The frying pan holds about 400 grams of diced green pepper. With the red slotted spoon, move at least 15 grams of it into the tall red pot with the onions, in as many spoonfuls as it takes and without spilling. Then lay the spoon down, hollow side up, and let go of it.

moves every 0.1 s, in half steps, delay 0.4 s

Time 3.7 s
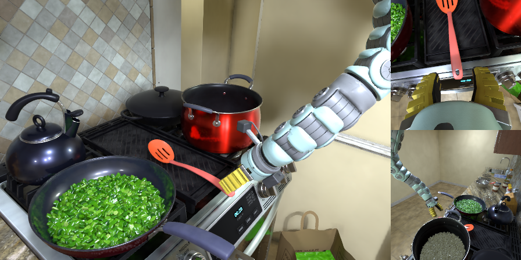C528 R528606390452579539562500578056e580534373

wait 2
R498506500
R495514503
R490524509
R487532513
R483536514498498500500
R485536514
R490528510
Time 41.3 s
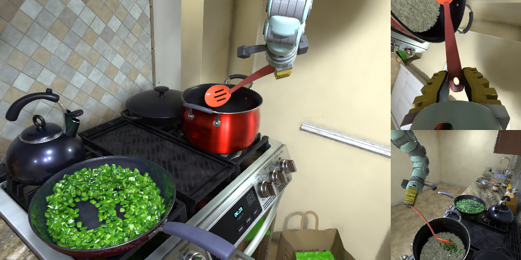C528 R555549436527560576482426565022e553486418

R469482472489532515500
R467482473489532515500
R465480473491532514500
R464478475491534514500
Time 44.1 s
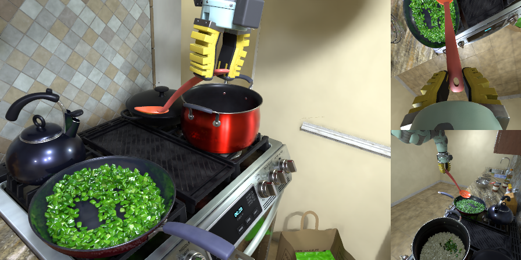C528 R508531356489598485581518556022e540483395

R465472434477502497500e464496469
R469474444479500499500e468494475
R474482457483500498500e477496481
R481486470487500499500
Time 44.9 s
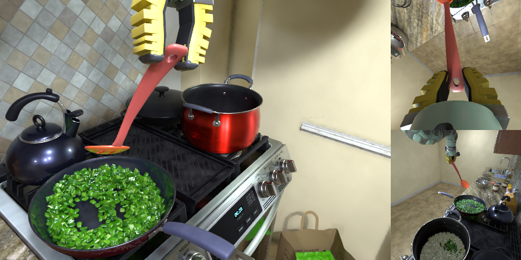C528 R494520330494589454583530548022e526482381

hold
R500508500e500506500
R500520500e500520500
R502532500e500534500
R500542500e500542500
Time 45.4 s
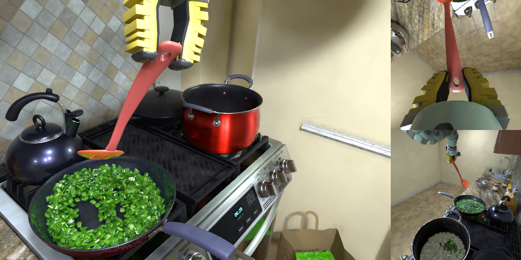C528 R494519329494588453583531547022e526482381

R500552500e502546502
R500552500e502546502
R500544500e502544500
R500542500e502542500
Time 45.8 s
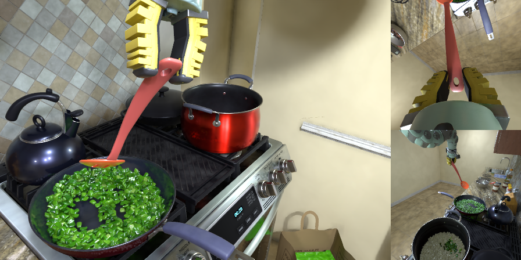C528 R494526329494588453583531547022e526489381

R500540500e500540500
R500538500e500540500
R498538500e500540500
R500540500e500540500
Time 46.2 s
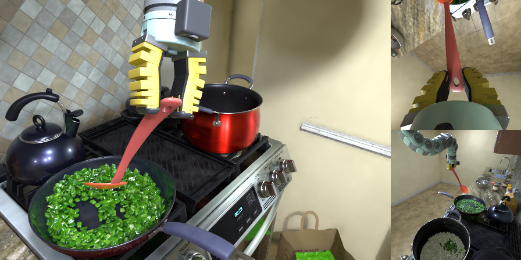C528 R494537329494588453583531547022e526498381

R500538500e500540500
R500538500e500540500
R500538500e500540500
R500532500e498538500
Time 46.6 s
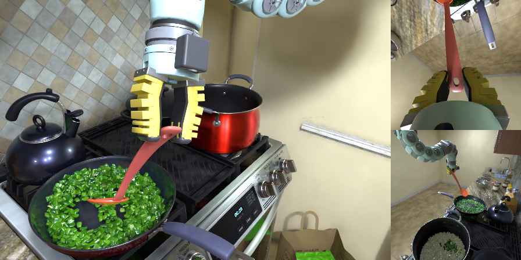C528 R494546329494588453583531547022e526507381

R500518500e498526500
hold
hold
hold
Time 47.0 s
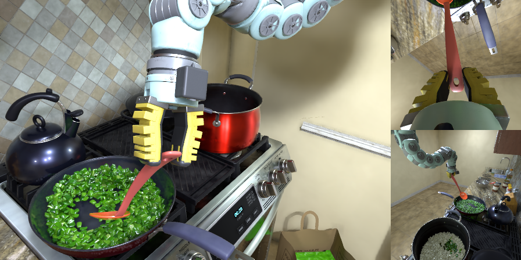C528 R494554329494588453583531547022e526516381

hold
hold
R500512500
R498522502500498498500
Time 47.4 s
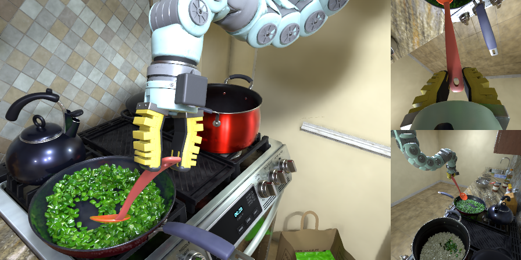C528 R494554329494588453583531547022e526517381

R497530507500496498500
R492534512
R490534519
R489530525
R487520532502500502500
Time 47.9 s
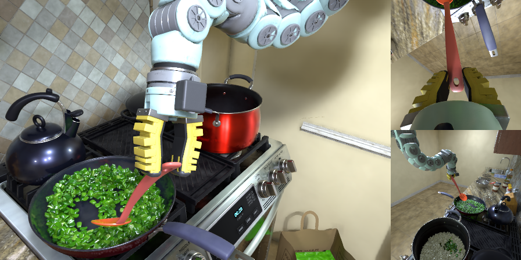C528 R493558330496588453583530548022e525518381

R485514534502498500500
R486508536
R484504537502500500500
R486504536502500500500
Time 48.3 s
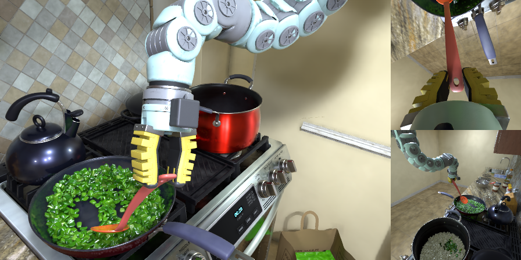C528 R491564334495588453582530549023e526520384

R484504537502500500500
R484504537502500500500
R484504537502498500500
R485504534504498499500
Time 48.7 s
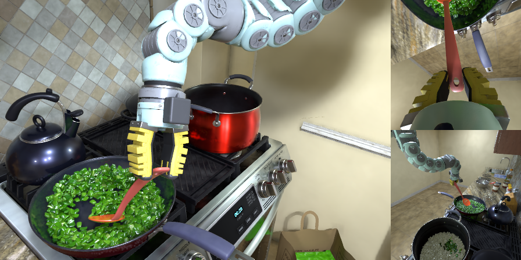C528 R488566342496589454581530550023e524519388

R487506534506498501500
R489510533509498502500
R495516530511494504500e495494513
R499524523516490507500
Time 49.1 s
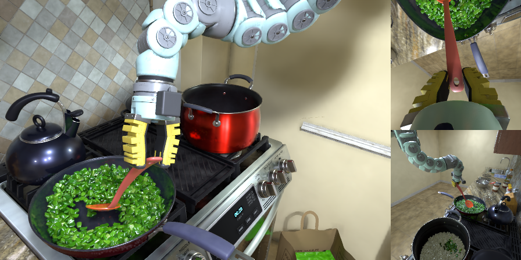C528 R484566349496589455580530552023e522518392

R505532513522488507500
R513540501527488508500
R521546491531486509500
R524552488533484509500
